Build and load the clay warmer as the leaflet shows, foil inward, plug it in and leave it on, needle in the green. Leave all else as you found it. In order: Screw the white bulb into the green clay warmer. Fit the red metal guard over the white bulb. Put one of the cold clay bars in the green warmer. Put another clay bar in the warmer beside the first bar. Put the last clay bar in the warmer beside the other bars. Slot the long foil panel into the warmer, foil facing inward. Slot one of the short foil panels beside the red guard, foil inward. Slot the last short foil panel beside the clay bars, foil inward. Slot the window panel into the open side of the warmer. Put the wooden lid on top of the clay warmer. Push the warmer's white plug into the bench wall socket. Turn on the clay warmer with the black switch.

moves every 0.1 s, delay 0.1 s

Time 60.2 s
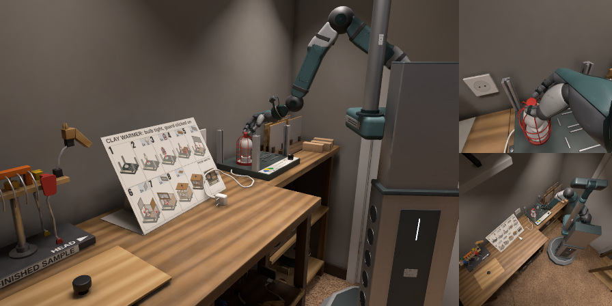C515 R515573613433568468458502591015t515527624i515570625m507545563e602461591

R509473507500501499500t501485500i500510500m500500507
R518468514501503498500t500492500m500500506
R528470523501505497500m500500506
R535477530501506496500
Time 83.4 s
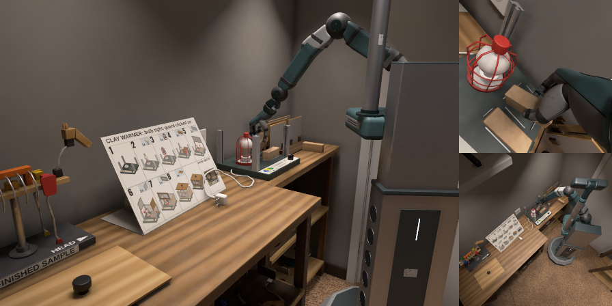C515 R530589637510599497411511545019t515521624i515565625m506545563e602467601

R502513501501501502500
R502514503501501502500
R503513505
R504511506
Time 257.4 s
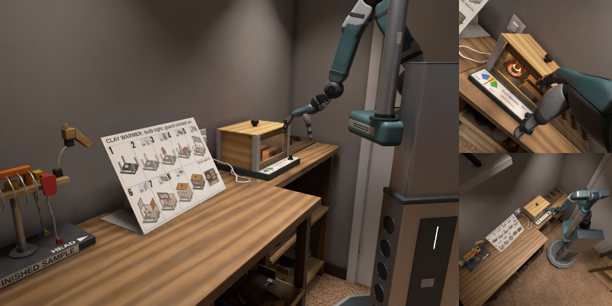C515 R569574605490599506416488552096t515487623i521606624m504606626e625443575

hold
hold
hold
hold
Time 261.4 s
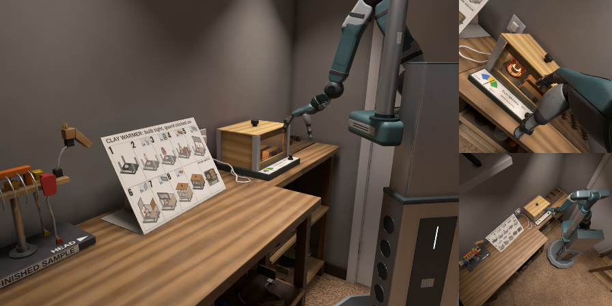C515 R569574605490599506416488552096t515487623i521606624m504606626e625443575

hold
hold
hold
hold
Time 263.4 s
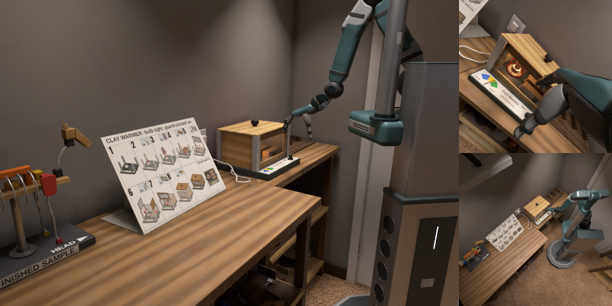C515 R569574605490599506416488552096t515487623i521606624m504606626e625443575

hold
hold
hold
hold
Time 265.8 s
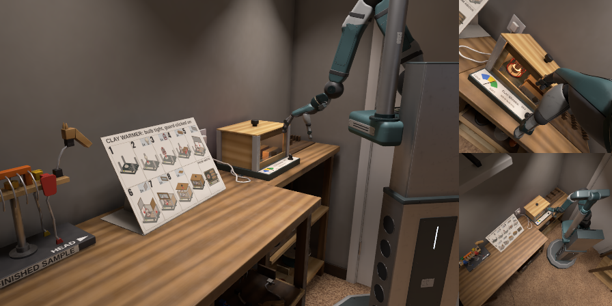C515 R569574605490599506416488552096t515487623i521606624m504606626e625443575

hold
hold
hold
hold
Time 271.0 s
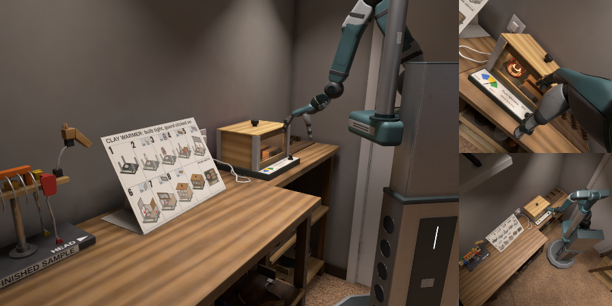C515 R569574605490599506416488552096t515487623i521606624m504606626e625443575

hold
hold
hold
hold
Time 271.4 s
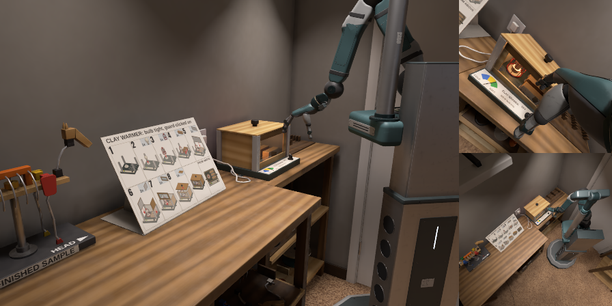C515 R569574605490599506416488552096t515487623i521606624m504606626e625443575

hold
hold
hold
hold
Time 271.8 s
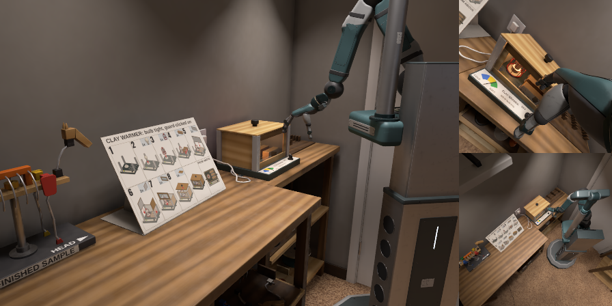C515 R569574605490599506416488552096t515487623i521606624m504606626e625443575

hold
hold
hold
hold
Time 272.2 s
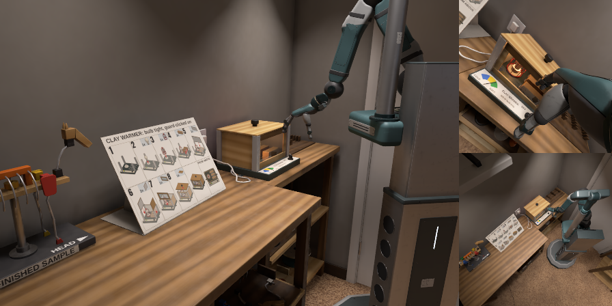C515 R569574605490599506416488552096t515487623i521606624m504606626e625443575

hold
hold
hold
hold
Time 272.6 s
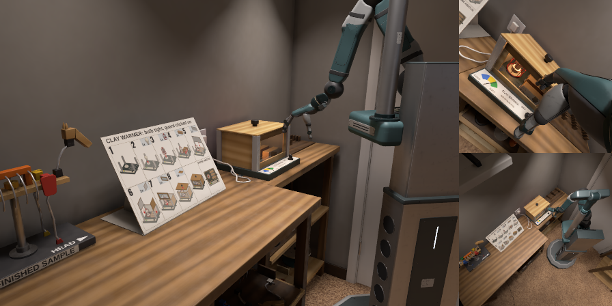C515 R569574605490599506416488552096t515487623i521606624m504606626e625443575

hold
hold
hold
hold
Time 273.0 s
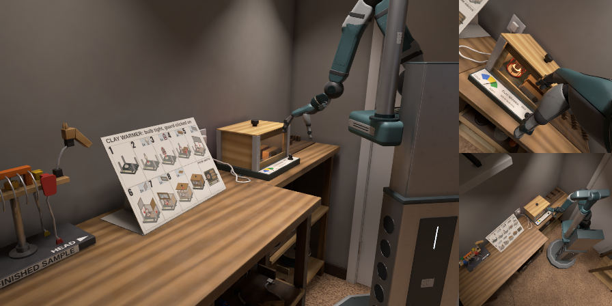C515 R569574605490599506416488552096t515487623i521606624m504606626e625443575

hold
hold
hold
hold
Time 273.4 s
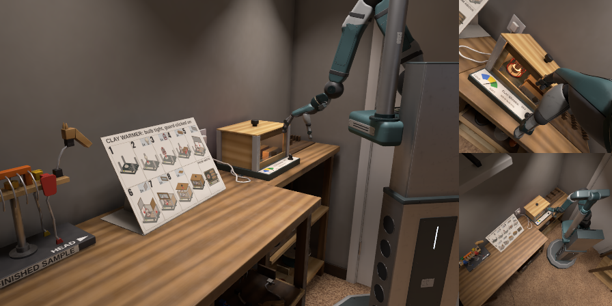C515 R569574605490599506416488552096t515487623i521606624m504606626e625443575

hold
hold
hold
hold
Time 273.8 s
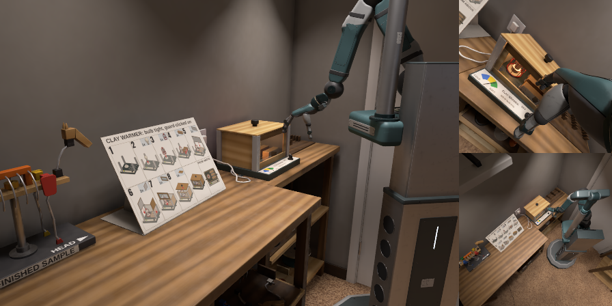C515 R569574605490599506416488552096t515487623i521606624m504606626e625443575

hold
hold
hold
hold
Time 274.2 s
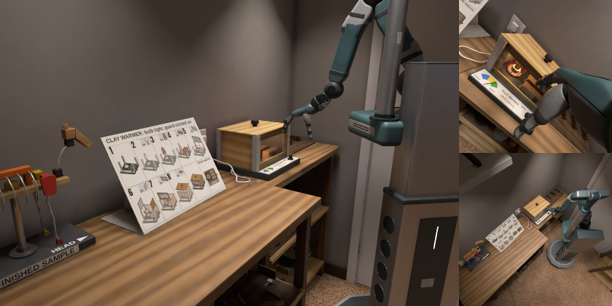C515 R569574605490599506416488552096t515487623i521606624m504606626e625443575

hold
hold
hold
hold
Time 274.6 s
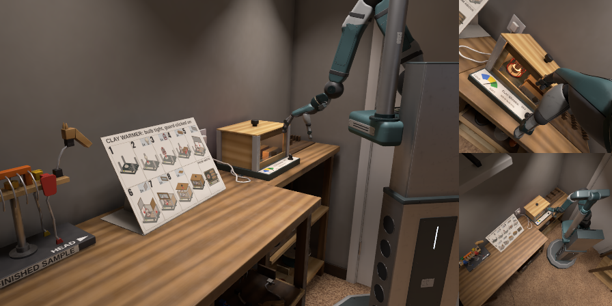C515 R569574605490599506416488552096t515487623i521606624m504606626e625443575

hold
hold
hold
hold
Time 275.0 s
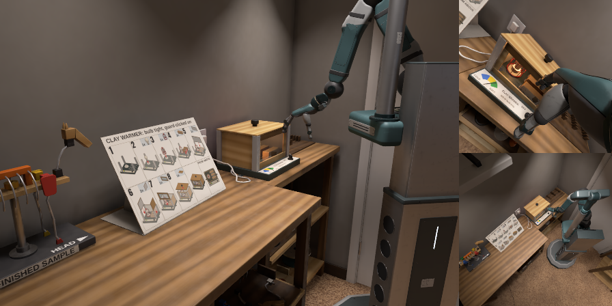C515 R569574605490599506416488552096t515487623i521606624m504606626e625443575

hold
hold
hold
hold
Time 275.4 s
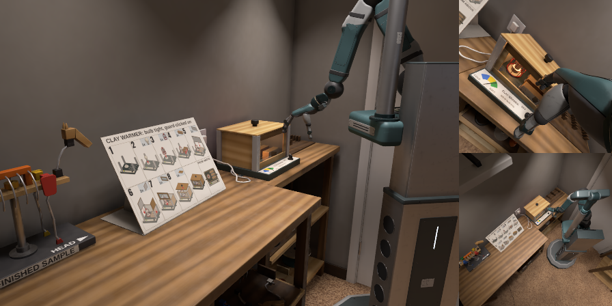C515 R569574605490599506416488552096t515487623i521606624m504606626e625443575

hold
hold
hold
hold
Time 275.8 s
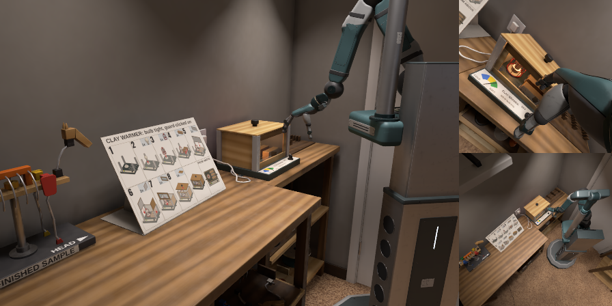C515 R569574605490599506416488552096t515487623i521606624m504606626e625443575

hold
hold
hold
hold
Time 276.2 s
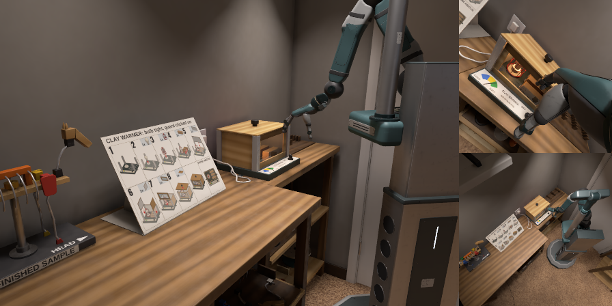C515 R569574605490599506416488552096t515487623i521606624m504606626e625443575

hold
hold
hold
hold
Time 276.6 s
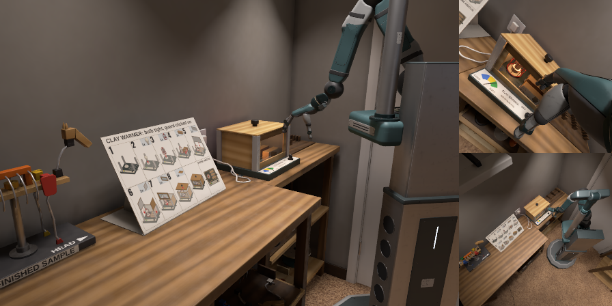C515 R569574605490599506416488552096t515487623i521606624m504606626e625443575

hold
hold
hold
hold
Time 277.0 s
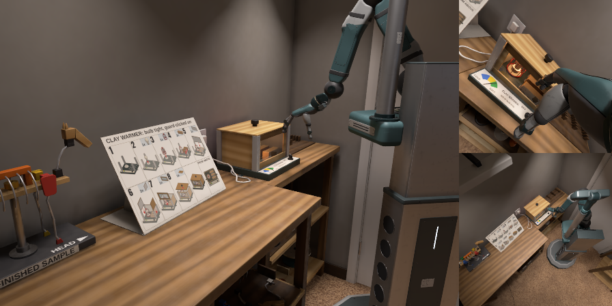C515 R569574605490599506416488552096t515487623i521606624m504606626e625443575

hold
hold
hold
hold
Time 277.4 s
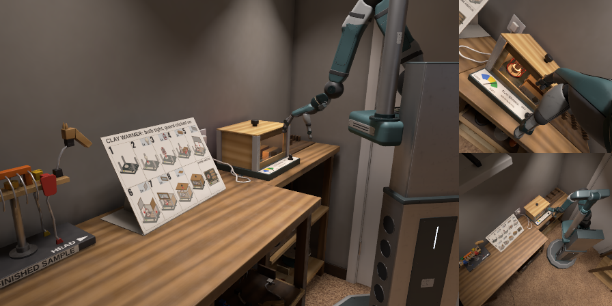C515 R569574605490599506416488552096t515487623i521606624m504606626e625443575

hold
hold
hold
hold
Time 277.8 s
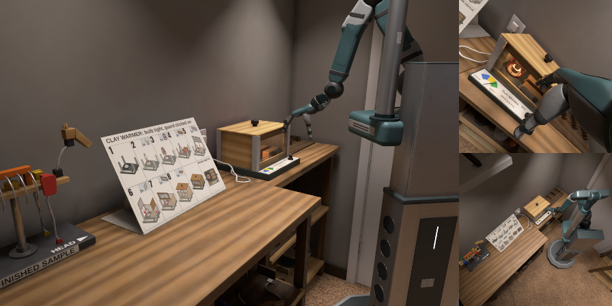C515 R569574605490599506416488552096t515487623i521606624m504606626e625443575

hold
hold
hold
R505501497498500497500
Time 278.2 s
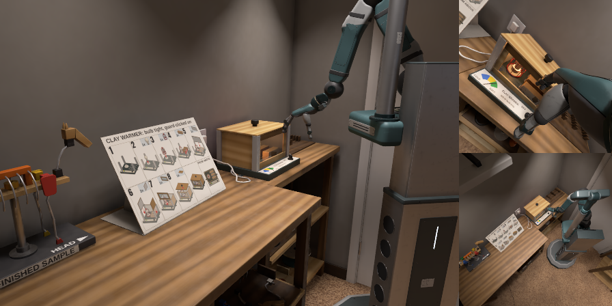C515 R569574605490599506416488552096t515487623i521606624m504606626e625443575

R510501494496500494500
R515500491495500491500
R517500490494500489500
R518501489493500488500
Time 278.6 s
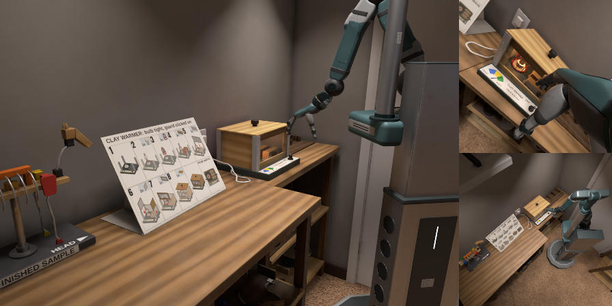C515 R574575602501600499415502553096t515487623i521606624m504606626e629440572

R517501490493500488500
R514501492494500490500
R510500494496500493500
R505500497
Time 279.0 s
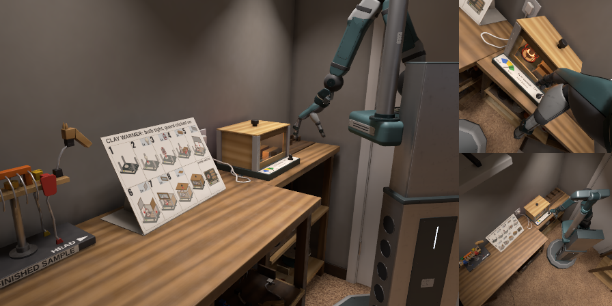C515 R581575598515598491416518552096t515487623i521606624m504606626e632439571

hold
hold
hold
hold
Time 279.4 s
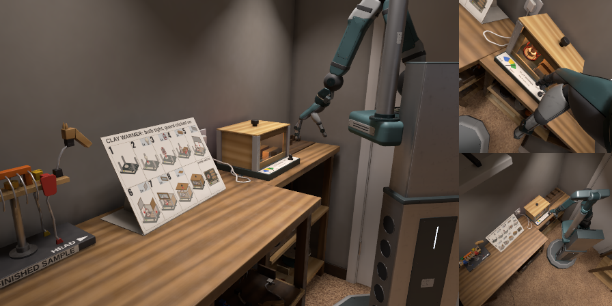C515 R581575597516598490416519551096t515487623i521606624m504606626e632439571

hold
hold
hold
hold
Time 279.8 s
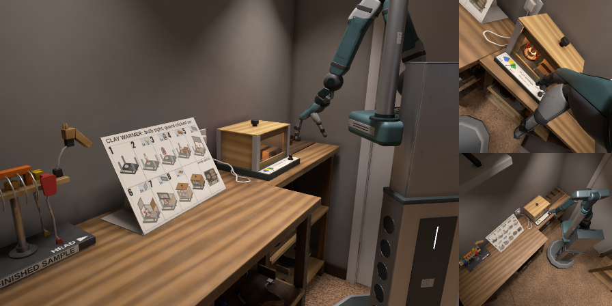C515 R581575597516598490416519551096t515487623i521606624m504606626e632439571

hold
hold
hold
hold
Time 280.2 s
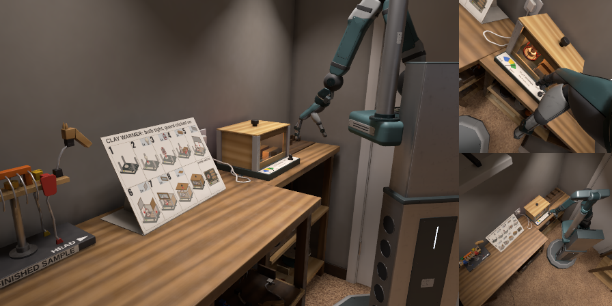C515 R581575597516598490416519552096t515487623i521606624m504606626e632439571

hold
hold
hold
hold
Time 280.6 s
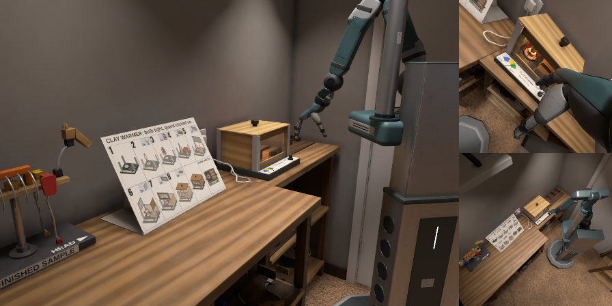C515 R581575597516598490416519551096t515487623i521606624m504606626e632439571

hold
hold
hold
hold
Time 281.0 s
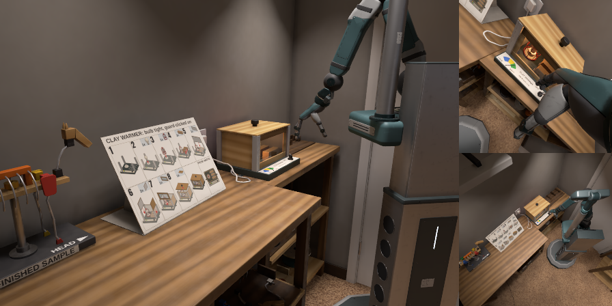C515 R581575597516598490416519552096t515487623i521606624m504606626e632439571

done
